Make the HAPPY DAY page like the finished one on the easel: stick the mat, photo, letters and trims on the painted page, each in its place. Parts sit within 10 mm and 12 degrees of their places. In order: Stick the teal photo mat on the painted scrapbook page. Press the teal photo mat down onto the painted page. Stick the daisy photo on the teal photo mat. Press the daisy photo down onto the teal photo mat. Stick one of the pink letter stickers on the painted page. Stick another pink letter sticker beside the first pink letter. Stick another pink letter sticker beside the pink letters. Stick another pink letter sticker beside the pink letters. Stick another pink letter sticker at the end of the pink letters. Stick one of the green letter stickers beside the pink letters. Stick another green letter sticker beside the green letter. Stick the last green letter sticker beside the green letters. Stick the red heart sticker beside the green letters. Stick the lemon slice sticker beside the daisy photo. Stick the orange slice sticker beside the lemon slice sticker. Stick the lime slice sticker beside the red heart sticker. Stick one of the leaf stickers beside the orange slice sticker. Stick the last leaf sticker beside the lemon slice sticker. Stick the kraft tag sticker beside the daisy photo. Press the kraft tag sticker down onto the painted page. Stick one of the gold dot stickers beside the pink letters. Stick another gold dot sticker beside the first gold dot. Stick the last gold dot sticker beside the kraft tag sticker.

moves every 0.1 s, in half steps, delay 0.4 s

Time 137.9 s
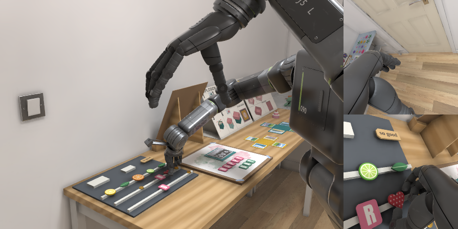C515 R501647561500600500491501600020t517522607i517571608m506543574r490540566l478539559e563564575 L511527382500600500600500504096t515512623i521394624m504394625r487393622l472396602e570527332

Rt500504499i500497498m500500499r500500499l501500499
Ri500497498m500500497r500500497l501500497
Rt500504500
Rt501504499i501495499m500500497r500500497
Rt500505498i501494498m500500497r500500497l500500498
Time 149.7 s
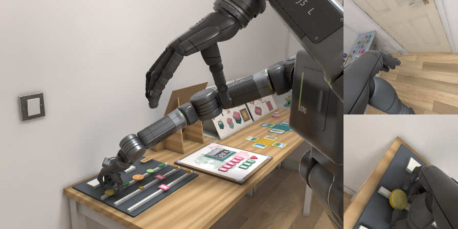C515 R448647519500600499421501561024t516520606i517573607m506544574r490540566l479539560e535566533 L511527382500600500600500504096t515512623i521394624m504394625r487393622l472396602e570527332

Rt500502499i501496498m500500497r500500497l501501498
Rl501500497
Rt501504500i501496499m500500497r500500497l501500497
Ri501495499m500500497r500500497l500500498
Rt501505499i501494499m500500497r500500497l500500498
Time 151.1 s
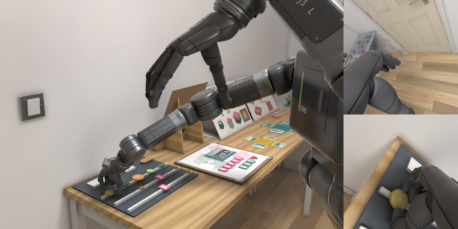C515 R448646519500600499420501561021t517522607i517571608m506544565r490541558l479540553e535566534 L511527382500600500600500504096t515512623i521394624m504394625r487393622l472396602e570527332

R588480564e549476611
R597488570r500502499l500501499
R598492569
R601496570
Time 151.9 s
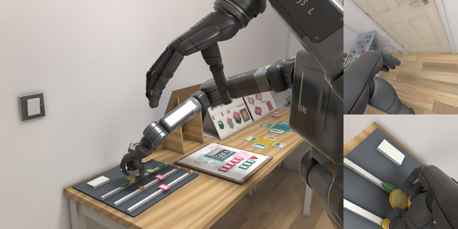C515 R471638536500600499421500561021t517522607i517571608m506545563r490543556l478542551e552559568 L511527382500600500600500504096t515512623i521394624m504394625r487393622l472396602e570527332

R599500566
R597498567
R597498567
R597500567
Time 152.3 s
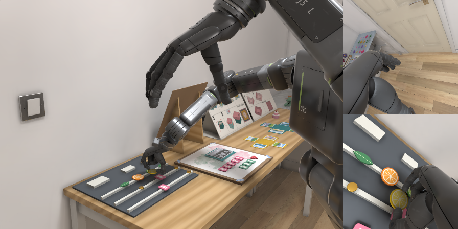C515 R490638549500600499421500561021t517522607i517571608m506545563r490543556l478542551e567554582 L511527382500600500600500504096t515512623i521394624m504394625r487393622l472396602e570527332

R599500566
R597500567
R597500567
R597500567
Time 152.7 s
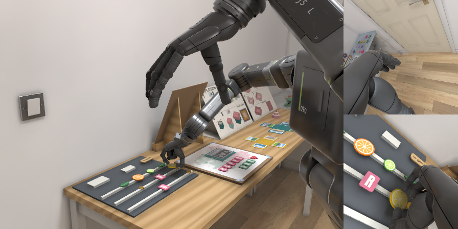C515 R509638562500600499421500561021t517522607i517571608m506545563r490543556l478542551e584547591 L511527382500600500600500504096t515512623i521394624m504394625r487393622l472396602e570527332

R596502566
R596504566
R589510561e552460501
R573516551e539474499
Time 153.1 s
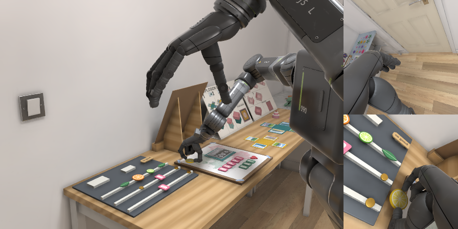C515 R528638576500600499421501561021t517522607i517571608m506545563r490543556l478542551e600537595 L511527382500600500600500504096t515512623i521394624m504394625r487393622l472396602e570527332

R549522534
R527524517
R509520504
hold
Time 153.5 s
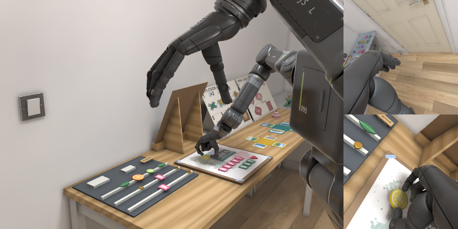C515 R547640588500600499421501561021t517522607i517571608m506545563r490543556l478542551e610529595 L511526382500600500600500504096t515512623i521394624m504394625r487393622l472396602e570527332

R500502500502500499500
hold
hold
hold
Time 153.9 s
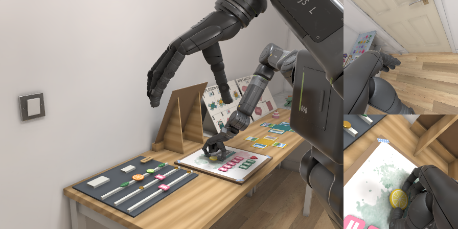C515 R552644591500600499420501561021t517522607i517571608m506545563r490543556l478542551e610530595 L511526382500600500600500504096t515512623i521394624m504394625r487393622l472396602e570527332

hold
R498498497
R495498496
hold
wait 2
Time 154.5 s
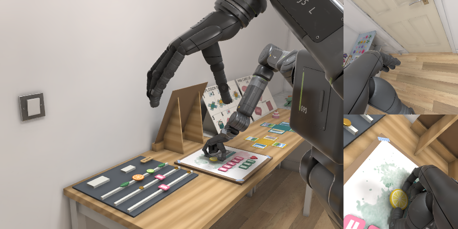C515 R552645592500600500420501561021t517522607i517571608m506545563r490543556l478542551e610530595 L511526382500600500600500504096t515512623i521394624m504394625r487393622l472396602e570527332

R501512497
R500522496
R500522496
R499510498
hold
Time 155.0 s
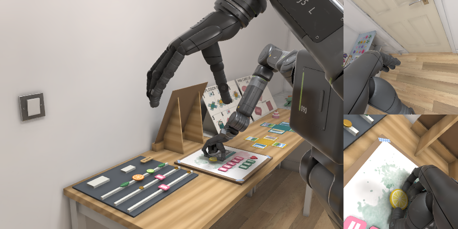C515 R551645591500600500420501561021t517522607i517571608m506545563r490543556l478542551e609531595 L511526382500600500600500504096t515512623i521394624m504394625r487393622l472396602e570527332

hold
hold
R499502498t500504499i501495499
R499498498t500501500i500498500
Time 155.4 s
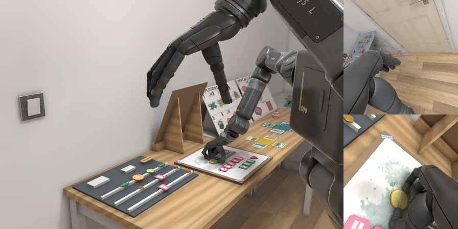C515 R551648591500600500420500561021t517522607i517571608m506545563r490543556l478542551e607533595 L511526382500600500600500504096t515512623i521394624m504394625r487393622l472396602e570527332

R499484498t500499500i500501500
R504472495499500498500t500498500
R525470480494500494500t500497500i500503500
R545484466490500487500t499493502i499508501m500499505r500498504l501498503
R538502470t498491506i498511506m500498507r500499504l500499503
R517516485497500495500t499493506m500498508r500498507l500499504
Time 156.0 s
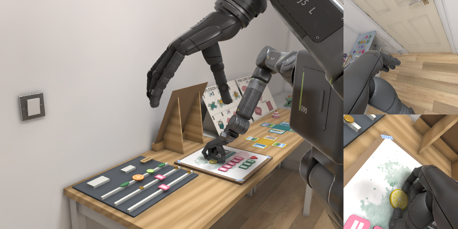C515 R551646591501600499420501561022t516521607i517571608m506545563r490543556l478542551e609531595 L511527382500600500600500504096t515512623i521394624m504394625r487393622l472396602e570527332

R502514496m500500506r500500504l500499502
Rt499499502m500501504l501498504
Rt500499500i500502502r500500502
Ri500503503r500500502l501499503
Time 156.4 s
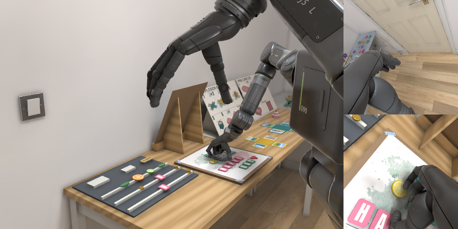C515 R558644586506600495421508560034t515513611i515580612m506543568r490542559l478541553e611529595 L511526382500600500600500504096t515512623i521394624m504394625r487393622l472396602e570527332

R499492498499502498500m500500501r500500502
R493478497499506498500r500500502l500500502
R472466489500510500500i500503501
R447462478500514500500i500500499r500499501
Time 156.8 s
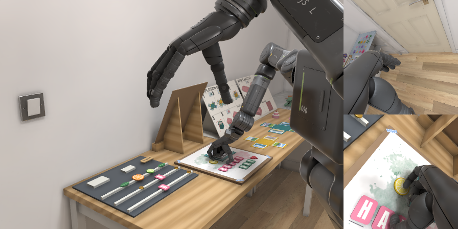C515 R558645586506600495421507561037t515511613i515581613m506544573r490541564l479539558e611529595 L511527382500600500600500504096t515512623i521394624m504394625r487393622l472396602e570527332

R420468465502520499500i500499499
R400480455503522501500
R390490450503522501500
R388494451503524501500
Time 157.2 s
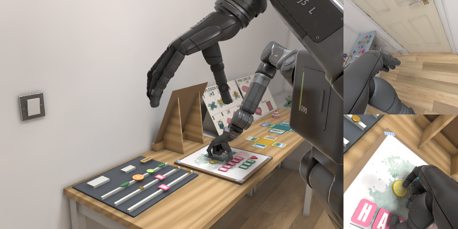C515 R555641585505600495424507564039t515510613i515584615m506544574r490541566l479539560e611528595 L511526382500600500600500504096t515512623i521394624m504394625r487393622l472396602e570527332

R388496451503524501500
R391498452504524502500e400556474
R391498452504524502500
R389498453504522502500
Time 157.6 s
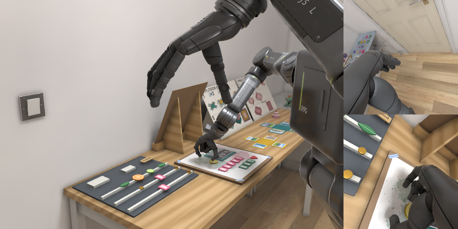C515 R536637576505600495434507575038t515510613i515583614m506544574r490540566l479539560e597539595 L511527382500600500600500504096t515512623i521394624m504394625r487393622l472396602e570527332

R391500452503522501500
R390500450503524501500
R393500451504524502500
R391500452502524503500e404532420
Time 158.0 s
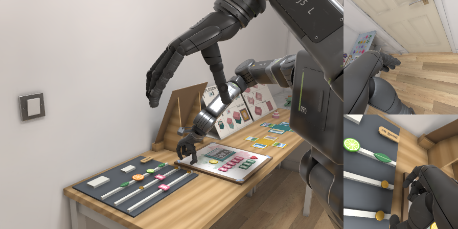C515 R514637567503600497447505585038t515510613i515583614m506544574r490540566l479539560e578550588 L511527382500600500600500504096t515512623i521394624m504394625r487393622l472396602e570527332

R395502454502522503500e406524412
R397504455504522502500
R419514463504518502500
R439520474502514503500
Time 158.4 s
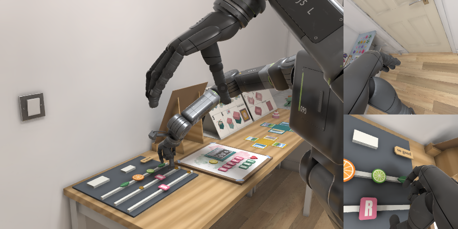C515 R492638558502600498461503592038t515510613i515583614m506544574r490540566l479539560e558558575 L511527382500600500600500504096t515512623i521394624m504394625r487393622l472396602e570527332

R469522488501510502500
R489518497501506502500
hold
R504502502
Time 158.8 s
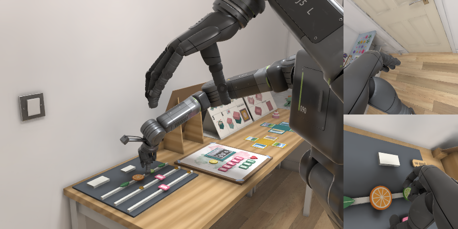C515 R473640549501600499474501597038t515510613i515583614m506544574r490540566l479539560e544562557 L510527382500600500600500504096t515512623i521394624m504394625r487393622l472396602e570527332

hold
hold
hold
hold
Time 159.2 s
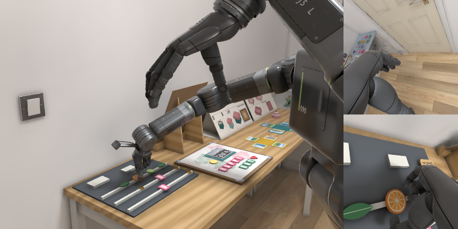C515 R470643548501600500478501598038t515510613i515583614m506544574r490540566l479539560e543564554 L511527382500600500600500504096t515512623i521394624m504394625r487393622l472396602e570527332

hold
R504498502
hold
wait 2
R501510502t500503496i500497496
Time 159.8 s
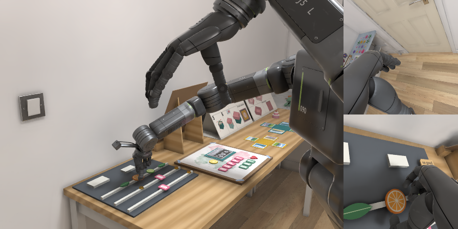C515 R471643548500600500478500598038t515510613i515583614m506544574r490540566l479539560e543564554 L511527382500600500600500504096t515512623i521394624m504394625r487393622l472396602e570527332

R500522500t501506494i501495493
R502520499i501495494
Rt501504497i501496497
Rt500505499i500496500
Rt500499500i501495500
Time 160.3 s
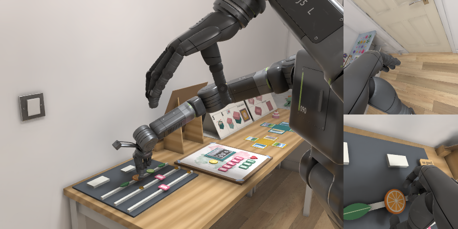C515 R471645549500600500478500598035t515512611i515581612m506544574r490540566l479539560e543565553 L511527382500600500600500504096t515512623i521394624m504394625r487393622l472396602e570527332

Ri501495500
Rt500503499i500499499
Rt500507499i500498499m500500498r500500498l500501498
Rm500500497r500500497l501500497
